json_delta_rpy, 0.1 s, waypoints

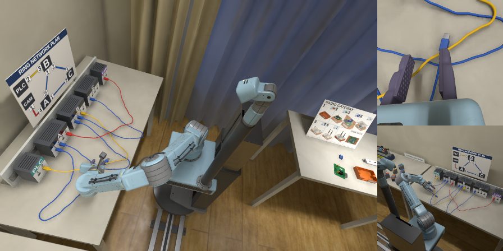R 485 234 79, 9 -82 -56, -99 -11 -1, 37. Base. Camera 195 690 1105, -8 -63 -77, -96 -15 22

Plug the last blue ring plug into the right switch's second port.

{"arm": {"position": {"x": -15.2, "y": -6.5, "z": -18.0}, "rotation": {"roll": 1.7, "pitch": 0.7, "yaw": -13.8}}, "base": {"forward": 0.1, "left": 0.2, "turn_left": 0.0}}
